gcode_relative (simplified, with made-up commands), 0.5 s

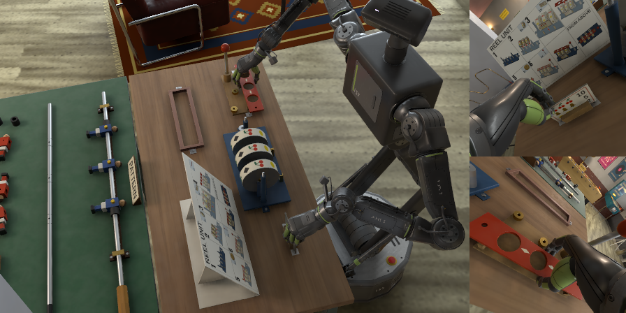R 324 -494 882, 0 0 -100, 99 -14 0, 52, tips 15 14 124, 24 81 126, 6 81 126, -10 40 60, -21 40 54. L 464 270 925, 17 -2 -98, -97 14 -17, 0, tips 15 -40 124, 24 -54 125, 6 -54 125, -10 -40 64, -21 -39 58. Base. Camera 884 1036 2392, -19 -60 -77, -94 35 -4

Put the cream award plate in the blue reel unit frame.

T1 G91 G1 X0.5 Y-0.2 Z16.1 A0.0 B0.0 C0.0 S37.4
T1 M100 (ring) 0.1 1.2 -2.5
T1 M100 (little) -0.5 1.4 -1.9
T2 G91 G1 X-4.2 Y-4.6 Z25.8
T2 M100 (thumb) 0.5 -1.7 -1.1
T2 M100 (index) -0.5 1.7 -0.6
T2 M100 (middle) -0.2 1.4 -0.4
T2 M100 (ring) 0.2 -0.2 -4.3
T2 M100 (little) 0.2 -0.1 -2.7
